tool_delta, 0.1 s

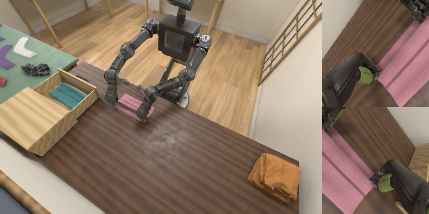R -273 848 602, 6 97 22, -24 23 -94, 0, tips 12 42 122, 21 46 124, 3 47 126, -13 47 122, -28 49 109. L -75 846 496, 16 97 16, 70 -23 68, 0, tips 16 -41 124, 22 -48 125, 4 -44 124, -13 -47 122, -28 -49 109. Base. Camera 886, 4 83 56, 100 -5 0

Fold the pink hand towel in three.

R496505502498500499500t508532481i497479488m502488493r500501500l500500500 L496496502503499501500t506462477i496524487m501509494
